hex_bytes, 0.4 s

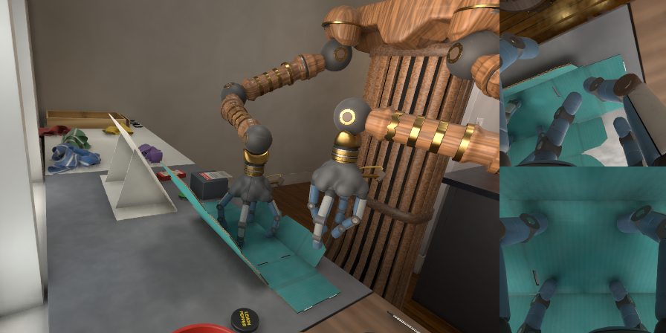R 41 442 795, 0 100 -1, -19 -1 -98, 122, tips 0 -70 179, 69 0 179, 0 71 179, -69 -1 179. L 242 336 643, 2 100 -1, 83 -2 -56, 10, tips 0 15 179, 82 0 179, 0 -15 179, -82 0 179. Base. Camera 1323, 3 29 96, 99 -11 0

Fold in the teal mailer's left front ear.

7FC7FE80180080080065980080080080E8037FC8007F27F37F38027FE80D809B1E8417FA81CF35800800800800800800800800800800800800800800800
